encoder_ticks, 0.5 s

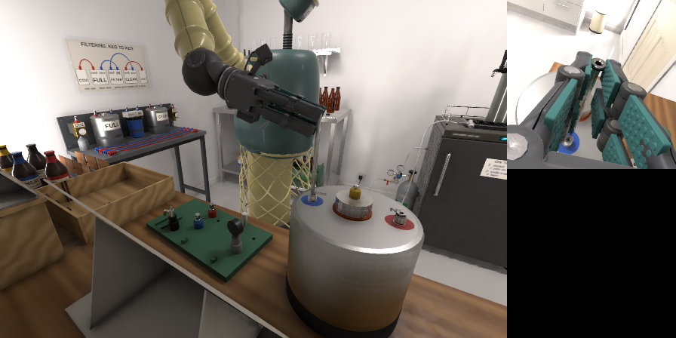R joints 157 30 -7 113 85 -40 38, 789 -309 1149, 68 65 -32, 69 -72 1, 12. Torso joints 608. Camera 1137 -521 1219, -88 28 -38, 31 95 -1
3835,2394,1968,3336,3011,1597,2482,12,608

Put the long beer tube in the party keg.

3821,2252,1909,3309,2881,1605,2674,0,608
